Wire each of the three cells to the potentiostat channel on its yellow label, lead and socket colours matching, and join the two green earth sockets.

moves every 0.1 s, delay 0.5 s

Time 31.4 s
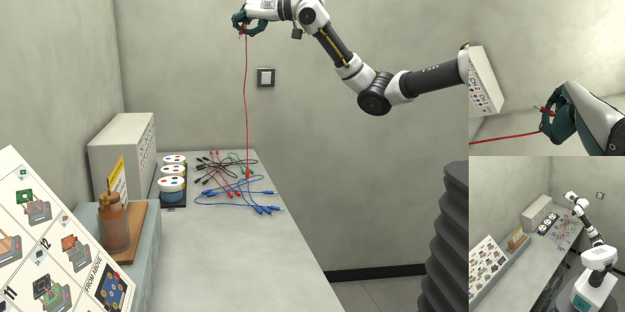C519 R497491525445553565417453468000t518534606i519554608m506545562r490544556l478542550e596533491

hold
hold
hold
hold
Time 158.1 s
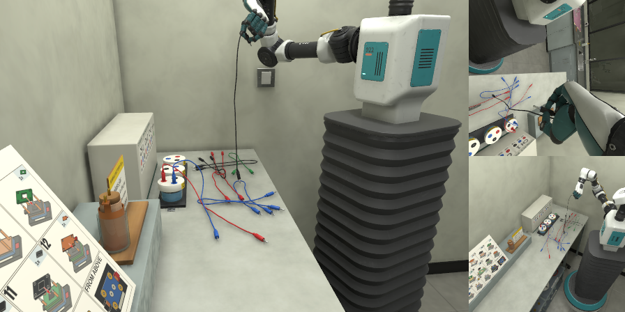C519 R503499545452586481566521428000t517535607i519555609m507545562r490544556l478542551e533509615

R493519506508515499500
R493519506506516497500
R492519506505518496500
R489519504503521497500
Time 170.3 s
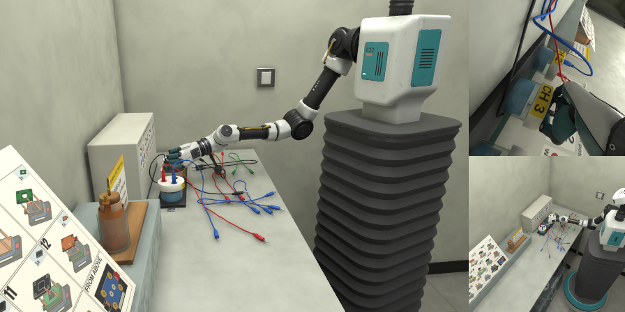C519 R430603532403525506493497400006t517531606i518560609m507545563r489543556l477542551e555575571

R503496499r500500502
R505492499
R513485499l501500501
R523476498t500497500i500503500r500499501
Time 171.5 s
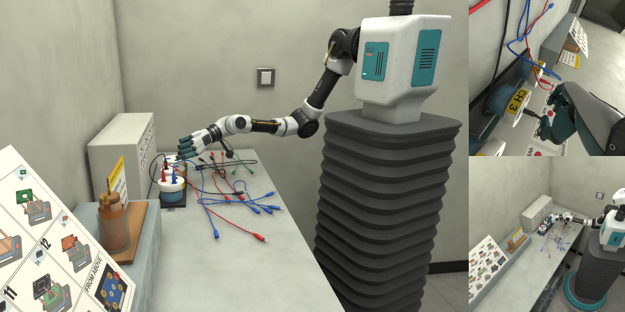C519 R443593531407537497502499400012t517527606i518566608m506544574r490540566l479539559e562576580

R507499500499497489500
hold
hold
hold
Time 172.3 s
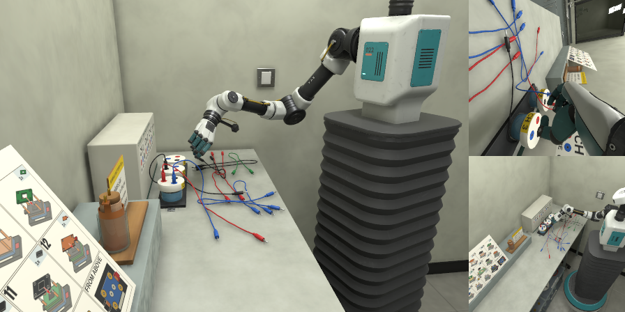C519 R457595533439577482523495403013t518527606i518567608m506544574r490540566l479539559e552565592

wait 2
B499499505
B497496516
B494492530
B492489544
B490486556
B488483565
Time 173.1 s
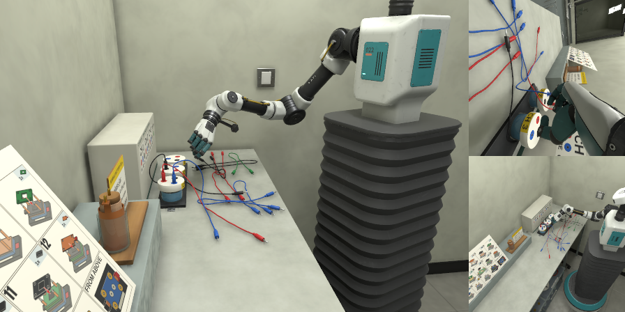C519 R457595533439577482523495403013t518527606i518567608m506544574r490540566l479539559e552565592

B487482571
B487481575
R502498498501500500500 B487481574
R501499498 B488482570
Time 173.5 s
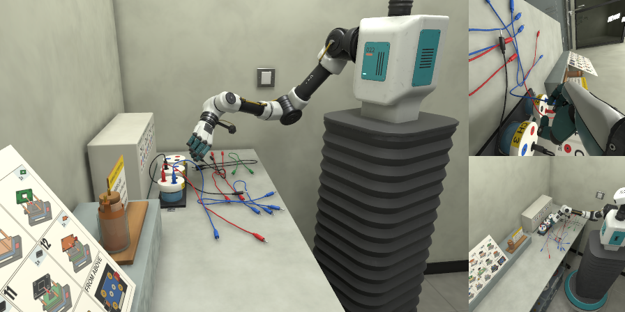C519 R456595523441577477531496405013t518527606i518567608m506544574r490540566l479539559e546565591

B489484562
B490487553
B492490542
B495493528
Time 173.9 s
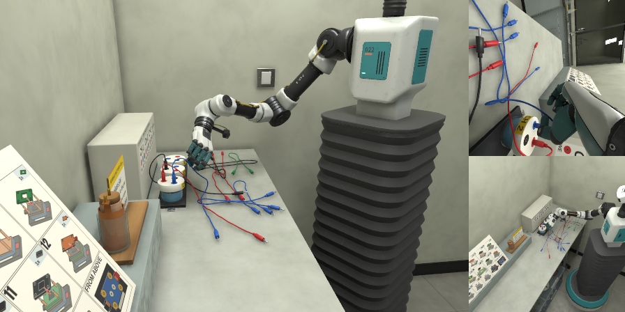C519 R459595501447577465550495413013t518527606i518567608m506544574r490540566l479539559e533565585

B498496513
hold
hold
hold
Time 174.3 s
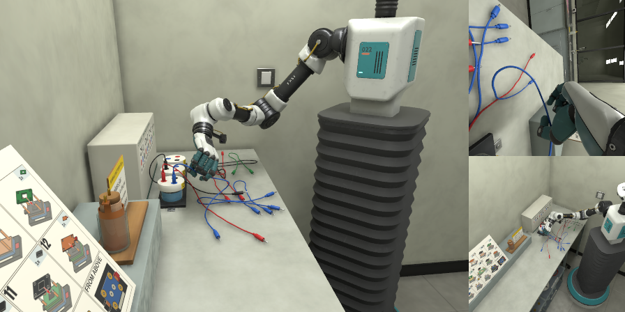C519 R465596481454578457565496424013t518527607i518567608m506544574r490540566l479539559e523565577

hold
hold
hold
R506495503504499496500
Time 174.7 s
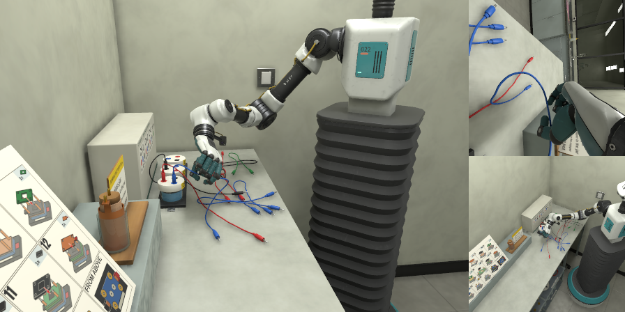C519 R468596475456577454569496428013t518527607i518567608m506544574r490540566l479539559e520566574

R513492507508498490500
R524488514513496485500
R535486521517495482500
R541488526520494481500
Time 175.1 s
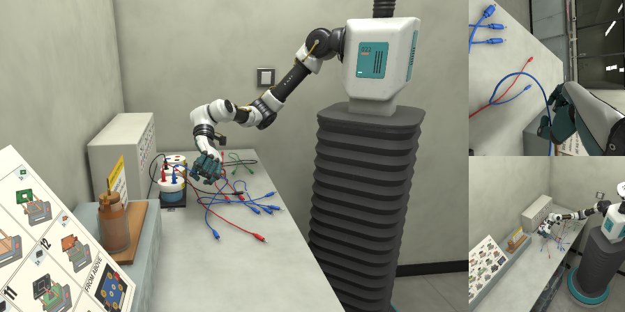C519 R468596475456577454569496428013t518527607i518567608m506544574r490540566l479539559e520565574

R545492529522494480500
R545497530522495480500
R545502530522496481500
R544509530523497481500
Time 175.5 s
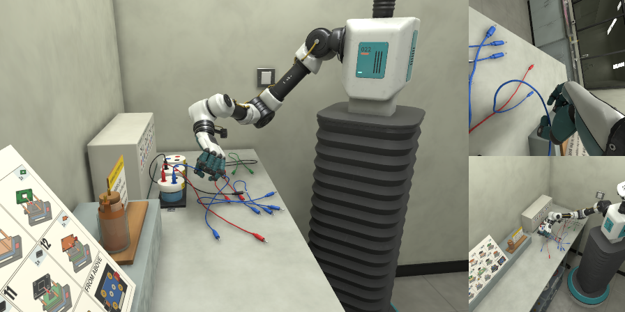C519 R475593480471589464571495430013t518527607i518567608m506544574r490540566l479539559e516562575

R543515529523499481500
R540523527522502482500
R535531524521505483500
R525540517516508488500
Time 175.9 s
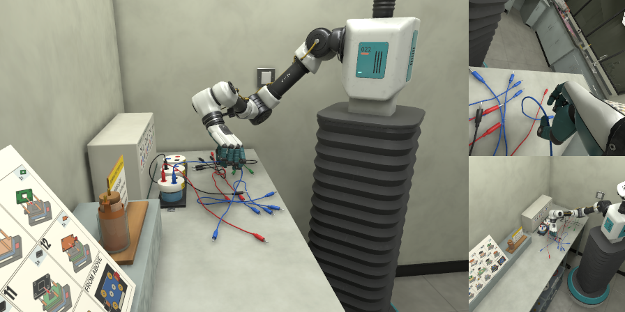C519 R491591491495599487575495434013t518527607i518567608m506544574r490540566l479539559e515561576

R515544509511509493500
R507535503506506497500
R503520500
R500507499
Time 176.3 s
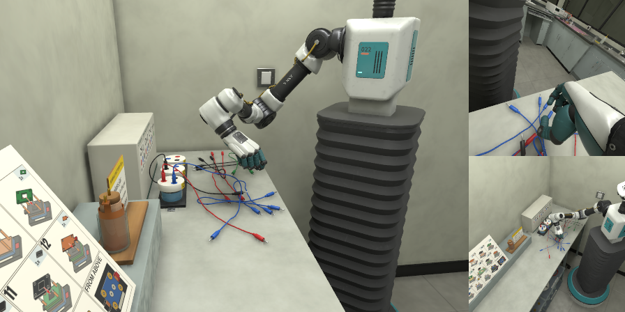C519 R510598505522596519574496433013t518527607i518567608m506544574r490540566l479539559e520566575

R500501500
hold
hold
hold
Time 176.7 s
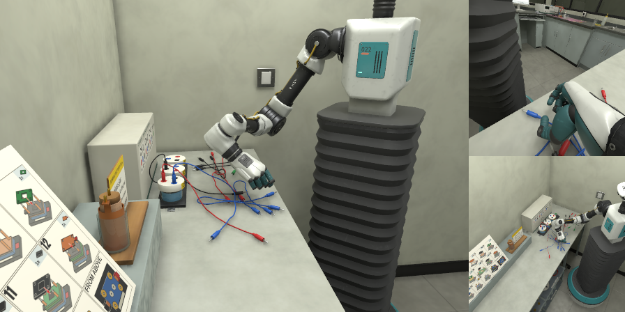C519 R517614510537587532566499425013t518527607i518567608m506544574r490540566l479539559e530572574

R507504504500501500500
R513510509500502500500
R515512512500503500500
R513512511500503500500
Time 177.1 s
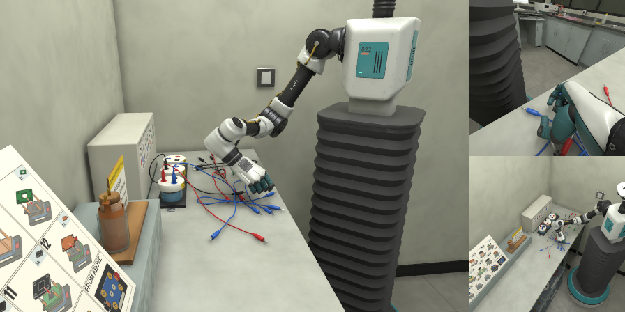C519 R517616510536588532566500425013t518527607i518567608m506544574r490540566l479539559e530573573

R510513508
R507513505
R505511503
R503508500
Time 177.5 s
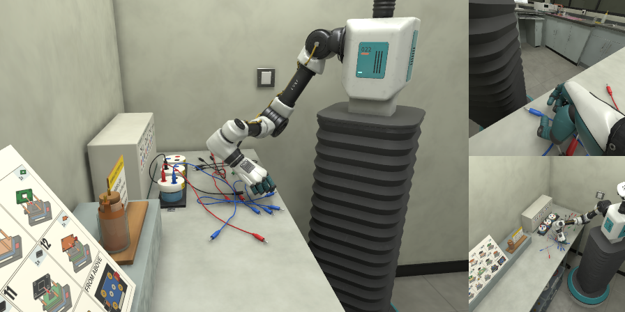C519 R520618512537588531565500424013t518527607i518567608m506544574r490540566l479539559e532573576

hold
hold
hold
Rt499505500i500495500
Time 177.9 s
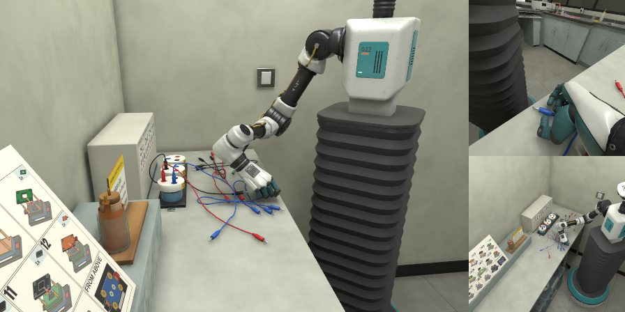C519 R524624516538588530563500423013t518527607i518567608m506544574r490540566l479539559e536574580

hold
Ri500495500
Ri500495500
Rt499502500
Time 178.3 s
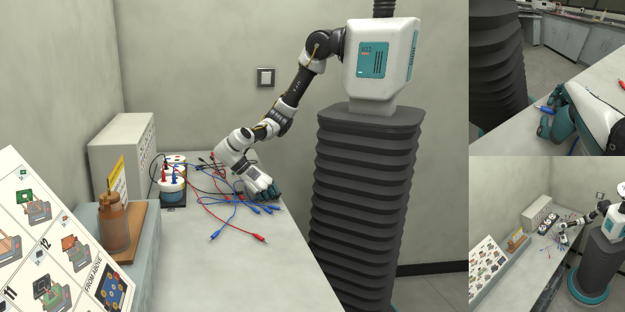C519 R524626516538588530563500423013t518527606i518566608m506544574r490540566l479539559e537575580

Rt499498500i500495500
Rt499496500i500495500
Ri501495500
Ri501495500
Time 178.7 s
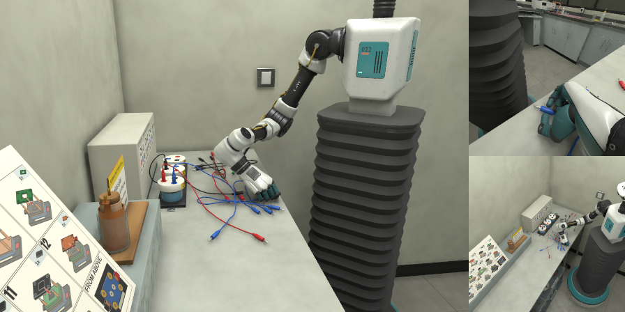C519 R524626516538588530563500423006t518531606i518562608m506544574r490540566l479539559e537575580

R500500501i501495500
Rt500504499i500497498m500500499
Rt501514495i502490492m500500497r500501498l500500498
Rt503522490i504483486r500500497
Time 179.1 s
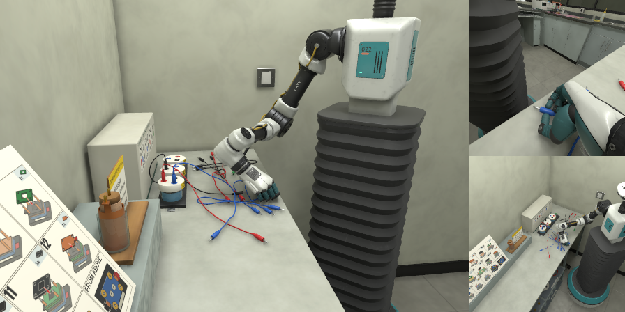C519 R524626516538588530563499423005t518530606i519556608m506543574r490540566l479539559e537575580

Rt503522488i505481485m500500497l501500497
Rt502523486i505477483m500500497r500500497
Rm500500497r500500497l501501498
Rm500500497l500500498
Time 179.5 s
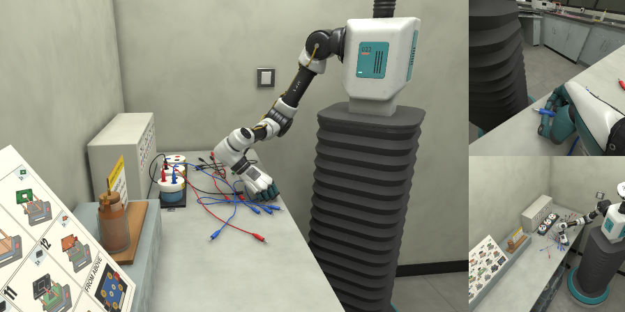C519 R524626516538588530563500423002t518531605i519553607m506544574r490540566l479539559e537575580

Rt502522484m500500497r500500497l500500498
hold
R502497499i505477481m500500497r500501497l500501498
R502491499
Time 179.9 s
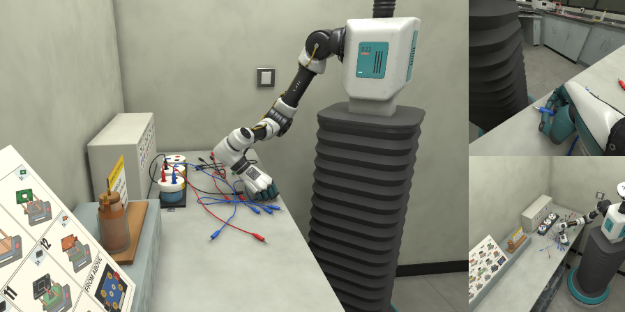C519 R524626516537588530563500423000t518534606i519554608m506544570r490540562l479539556e537575580

R500478499t502520485i505477481m500500497r500501498l500501498
R498460499500498502500t501516489i504481485m500501497r500501498l500501498
R494447499499495504500t500512492i503484489r500501498l500501498
R488443498497491508500t500510493i503486490
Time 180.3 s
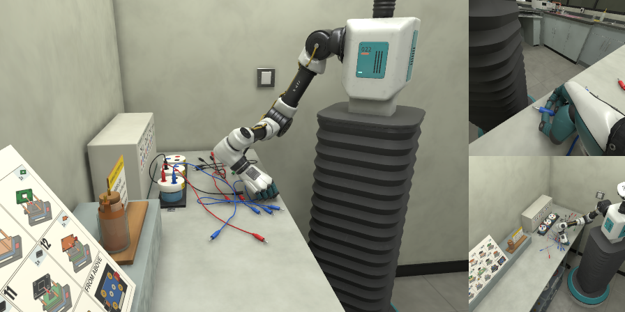C519 R524626516538588530563499423000t518534607i519554609m506544566r490540559l479540554e536575580

R483443497497489511500t501513491i504483488r500501499
R479443497497489513500t501515489i504481486r500502500
R476444497498491514500t502518488i505480484
R474445497498493515500t502520486i506478482
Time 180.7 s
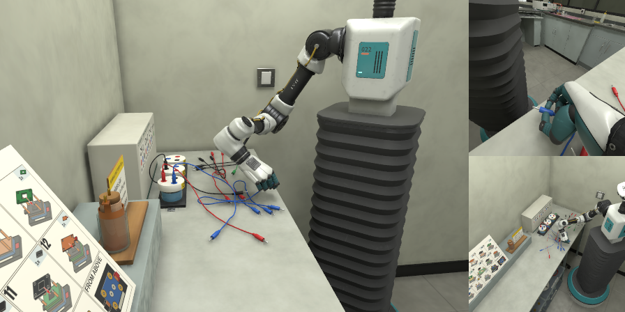C519 R523614516535588531565501424000t518534607i519554609m506544563r490541557l478541551e533572583

R474447497498495515500t502522484i506476480m500500501
R474446497497497515500
R476445497497499515500
R477445497497500515500
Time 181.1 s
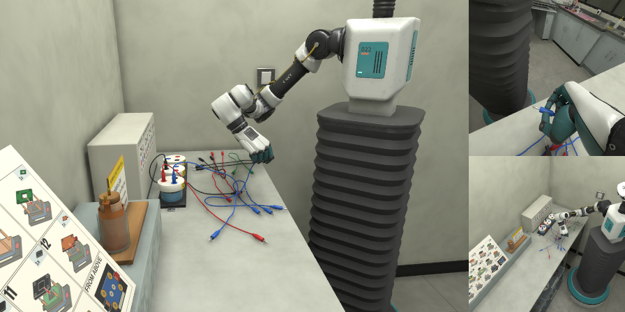C519 R513588515512595530575511435000t518534607i519554609m506545562r490543556l478542550e515558585

R481445497496501514500
R483442497495503514500
R486441498493504513500
R489440498492504513500
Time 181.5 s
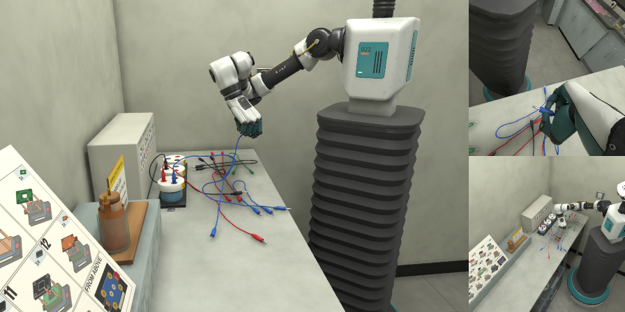C519 R503569514492596527575523438000t518534607i519554609m506545563r490543556l478542550e506548585

R491441499491505512500
R492440498489506510500
R493443498488507508500
R494447498487507506500
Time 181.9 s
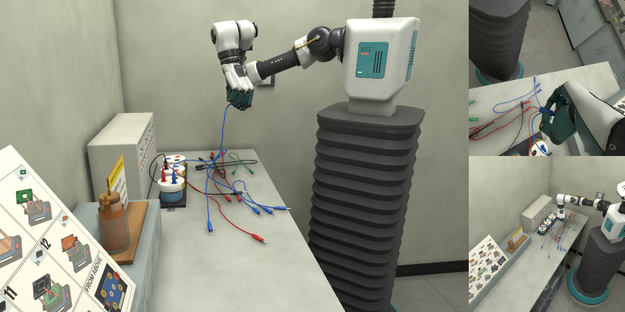C519 R493546513473594521567534434000t518535607i519554609m506545563r490543556l478542550e498534583

R494452498488506505500
R495457499488505503500
R496462498489505502500
R496466499490505501500
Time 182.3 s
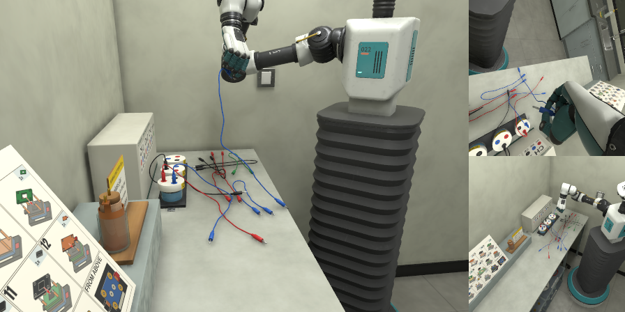C519 R489521512459591510556534424000t518535607i519554609m506545563r490543556l478542550e493521583

R498472498491503501500
R499479498493502501500
R500486498496502500500
R500493498
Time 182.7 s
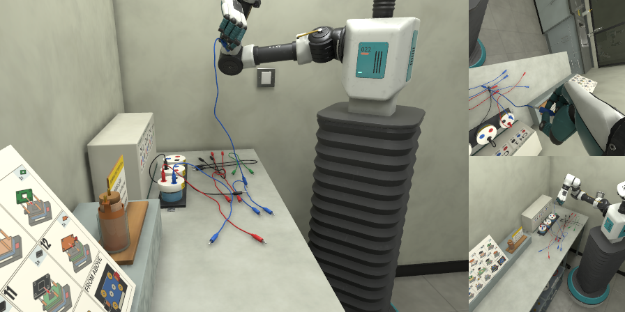C519 R485500512454589497546521414000t518535607i519554609m506545563r490543556l478542550e491513581

Rt501518487i505479483m500501499
Rt500514491i504482487m500501498r499501498l500501499
Rt499509493i503486490
Ri503486491r500500499
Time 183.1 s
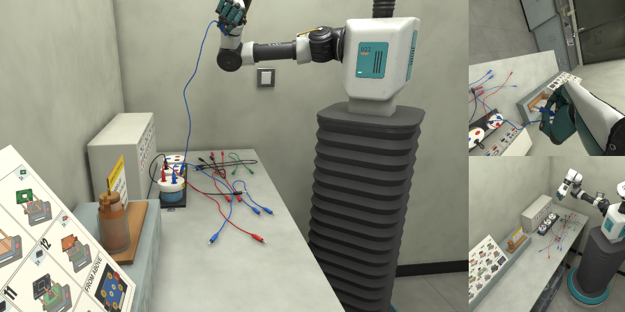C519 R484492512453588489543512410000t518535607i519554609m506545563r490543556l478542550e491510580

Rt500509494m500500501r500500501l501500501
hold
hold
R502497497
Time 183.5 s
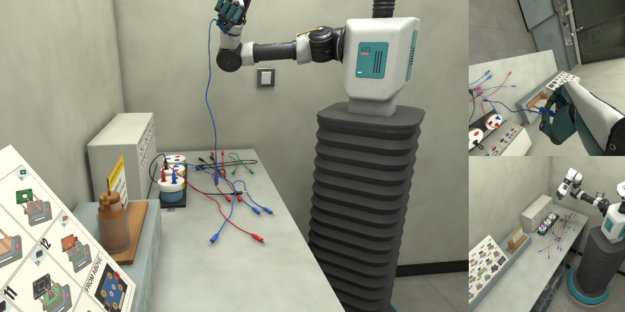C519 R484492511453588489542512410000t518535607i519554609m506546561r490544555l478542550e491511579

hold
hold
hold
hold
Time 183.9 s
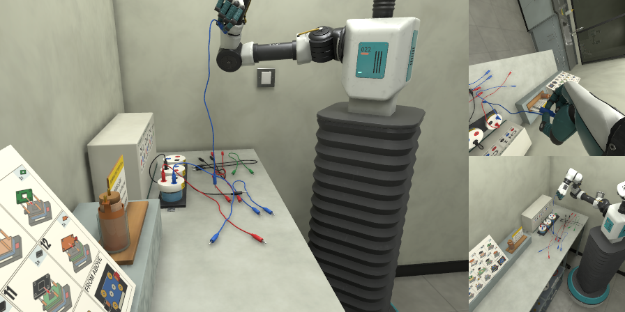C519 R484492511453588490542512410001t517534607i519554609m506546562r490544556l478543550e491511579

hold
hold
hold
hold
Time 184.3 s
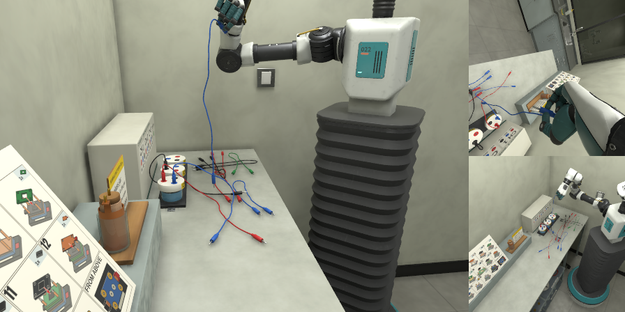C519 R484491511453588490542512410001t517534607i519554609m506546562r490544556l478543551e490511577

hold
hold
hold
hold
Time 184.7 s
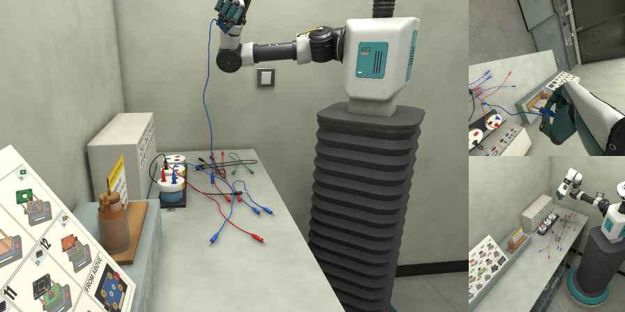C519 R484491511453588490542512410001t517534607i519554609m506546562r490544556l478543551e490511577

hold
hold
hold
hold
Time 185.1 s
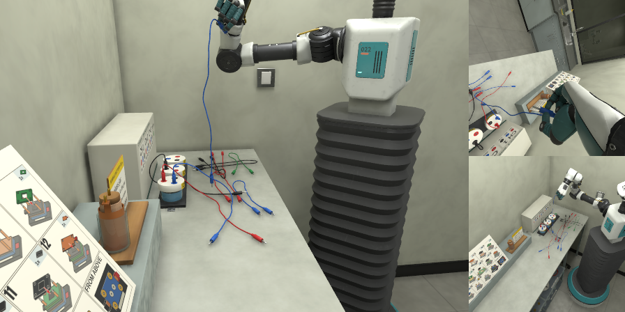C519 R484491511453588490542512410001t517534607i519554609m506546562r490544556l478543551e490511577

hold
R502498498500499501500
R503498496500497502500
R505499494499495503500
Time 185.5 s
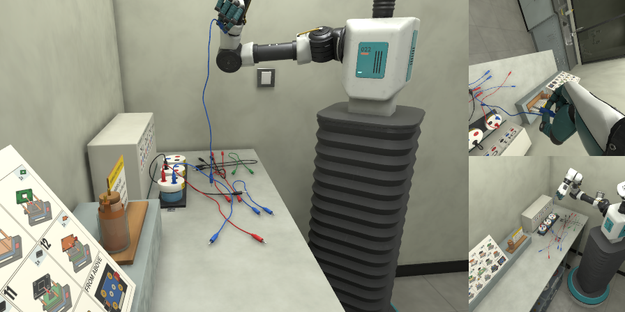C519 R484491511453588490542512410001t517534607i519554609m506546562r490544556l478543551e490511577

R507499490499492504500
R509499487499489506500
R511499484498487507500
R511500483498486508500
R512500482498485508500
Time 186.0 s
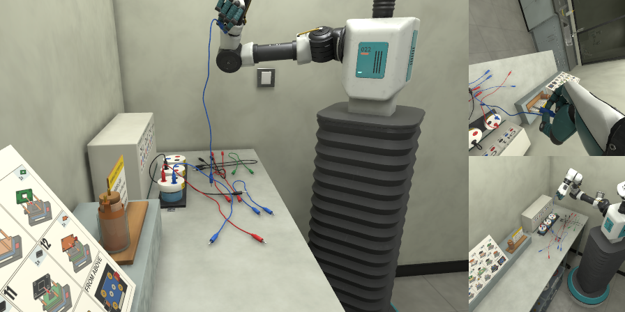C519 R485491510452587488545512411001t517534607i519554609m506546562r490544556l478543551e490512577

R513500481497484509500
R514500479496483510500
R516501477496481510500
R518501473495479511500
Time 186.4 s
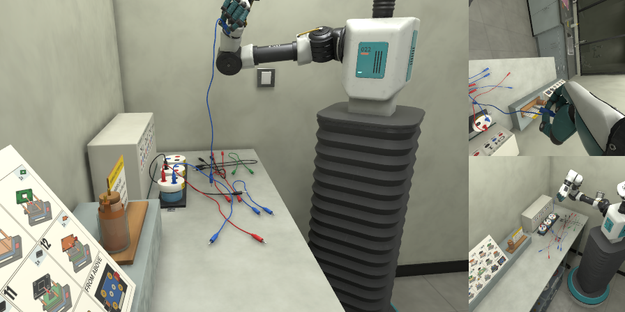C519 R487492506448583480555514418001t517534607i519554609m506546562r490544556l478543551e490514573

R520501469494476513500
R521502467492475513500
R521503467491476512500
R522503466490475512500i503487491r500499500l500499500
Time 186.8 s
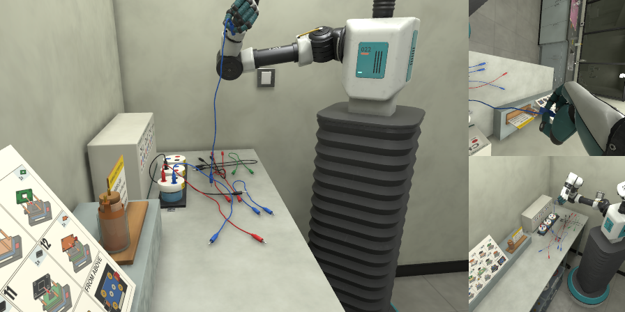C519 R492492498444575464571520432001t517534607i519554609m506546562r490544556l478543551e490518566

R522502466490476512500
R519502471491481509500
R514501479493487506500
R508500490496493503500
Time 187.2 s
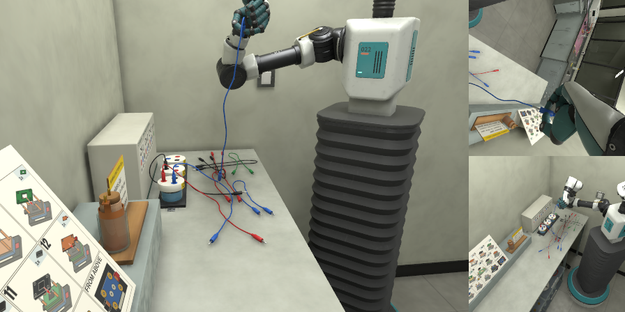C519 R499493485448561440585529456001t517534607i519554609m506546562r490544556l478543551e492525553

R504499497
R502498501
hold
hold
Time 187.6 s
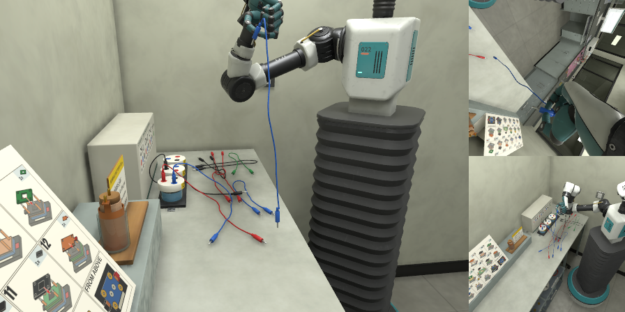C519 R508494470463544418590538480001t517534607i519554609m506546562r490543556l478542551e498533539

hold
hold
R503499501
hold
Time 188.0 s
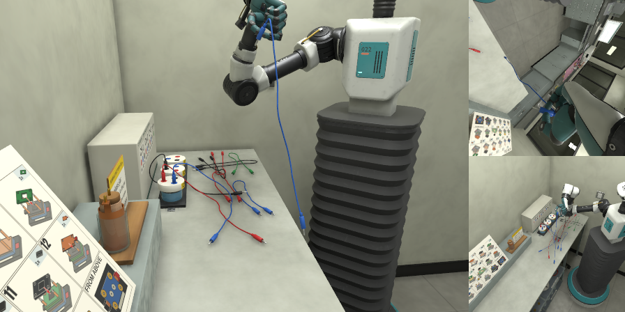C519 R510494468468540414590540485001t517534607i519554609m506546562r490543556l478542551e499535537

hold
hold
hold
hold
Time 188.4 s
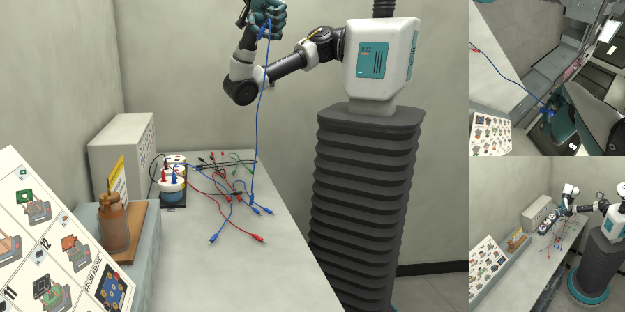C519 R510494468467540415590540484001t517534607i519554609m506546562r490543556l478542551e499535537

hold
hold
hold
B499499493
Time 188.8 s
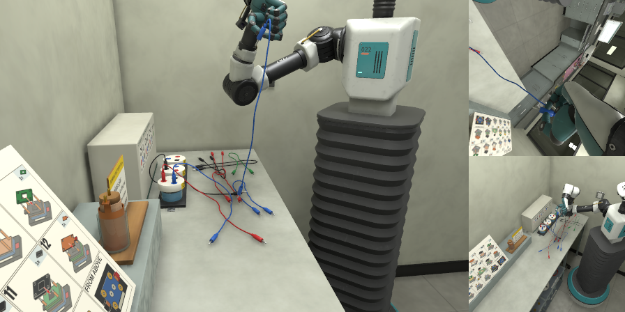C519 R510495468467540415590540484001t517534607i519554609m506546562r490543556l478542551e499535538

B498497481
B497495466
B495494453
B493492441
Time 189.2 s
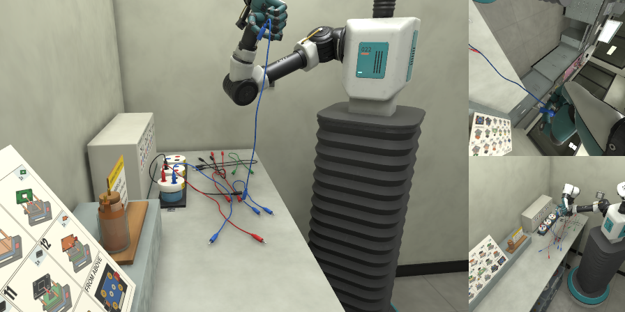C519 R510495468467540415590540484001t517534607i519554609m506546562r490543556l478542551e499535538

B493491433
B492490427
R502498498 B492490425
B492490428
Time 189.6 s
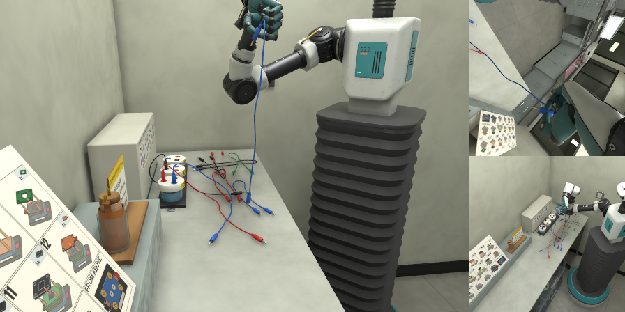C519 R506495474463541416589540480001t517534607i519554609m506546562r490543556l478542551e498535545

B493490432
B493492440
B494493449
B496495462
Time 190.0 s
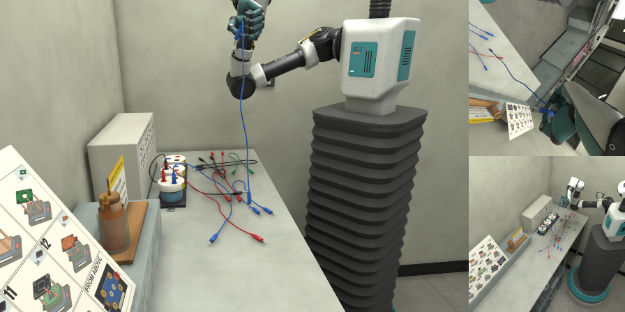C519 R494495501448540425584540463001t517534607i519554609m506546562r490543556l478542551e501535571

B498497476
hold
hold
hold
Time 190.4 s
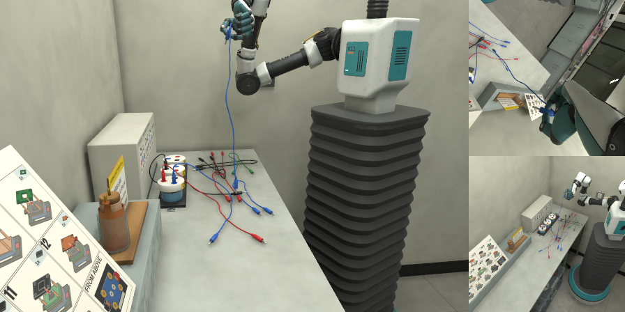C519 R487495530434540437575540447001t517534607i519554609m506546562r490543556l478542551e508535597

hold
hold
hold
hold
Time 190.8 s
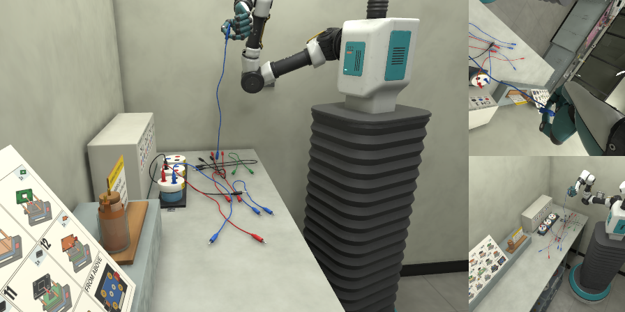C519 R487494541429540442570540441001t517534607i519554609m506546562r490543556l478542551e512535606

hold
hold
hold
hold
